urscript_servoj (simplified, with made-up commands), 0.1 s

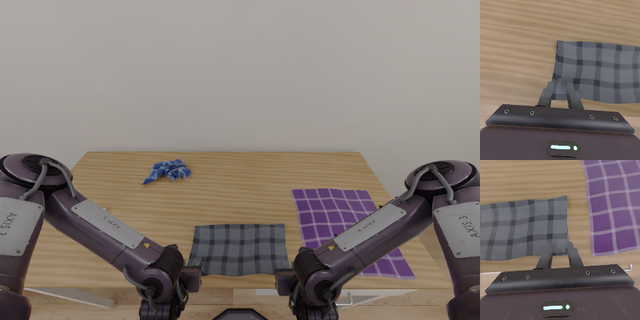R joints 80 33 -137 134 -54 -76 1, 299 -151 892, 58 1 -81, 1 -100 0, 28. L joints 84 32 -140 134 -52 -74 2, 306 162 892, 58 1 -81, 1 -100 -1, 27. Torso joints 820. Base. Head 0 45. Camera 136 0 1534, 70 0 -71, 0 -100 0
right: servoj([1.4014, 0.5758, -2.3878, 2.3462, -0.9354, -1.3307, 0.0232])
right: rq_move(190)
left: servoj([1.4601, 0.5635, -2.4406, 2.3446, -0.9061, -1.2988, 0.0402])
left: rq_move(193)
set_torso([0.820])
set_base([0.000, 0.000, 0.0000])
set_head([-0.0017, 0.7859])

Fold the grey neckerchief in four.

right: servoj([1.4717, 0.6733, -2.3134, 2.3883, -0.9945, -1.1333, -0.0241])
left: servoj([1.5650, 0.6166, -2.4188, 2.3919, -0.9386, -1.1099, 0.0284])
left: rq_move(186)
set_base([0.000, 0.000, -0.0001])
set_head([-0.0006, 0.7856])
